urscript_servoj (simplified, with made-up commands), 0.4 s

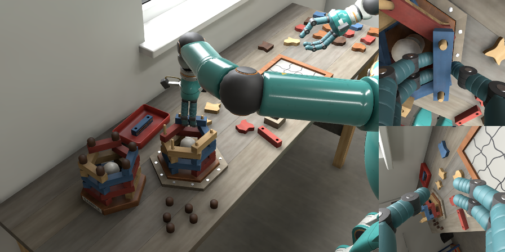R joints 95 88 -103 124 34 -5 -123, 488 -165 198, 56 66 -51, -33 -39 -86, 28, tips 0 -23 146, 12 22 147, -12 22 147. L joints 90 68 -85 82 -82 78 -24, 533 336 127, 0 1 -100, 57 -82 -1, 16, tips 0 17 145, 12 -16 146, -12 -16 146. Torso joints 477. Base. Camera -150 1027 924, 54 -54 -65, -71 -70 0
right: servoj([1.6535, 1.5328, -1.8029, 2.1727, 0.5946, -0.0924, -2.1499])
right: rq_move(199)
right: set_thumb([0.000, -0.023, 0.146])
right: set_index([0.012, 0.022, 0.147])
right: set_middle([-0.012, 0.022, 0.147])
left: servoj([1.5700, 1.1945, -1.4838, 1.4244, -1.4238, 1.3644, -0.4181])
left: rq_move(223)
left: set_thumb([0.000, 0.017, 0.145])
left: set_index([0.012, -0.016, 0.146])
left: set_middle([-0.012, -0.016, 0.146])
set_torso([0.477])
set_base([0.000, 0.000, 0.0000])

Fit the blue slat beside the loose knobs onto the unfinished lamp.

right: set_thumb([0.000, -0.023, 0.145])
left: servoj([1.5690, 1.1943, -1.4840, 1.4246, -1.4249, 1.3622, -0.4180])
left: rq_move(205)
left: set_thumb([0.000, 0.021, 0.145])
left: set_index([0.012, -0.021, 0.146])
left: set_middle([-0.012, -0.021, 0.146])
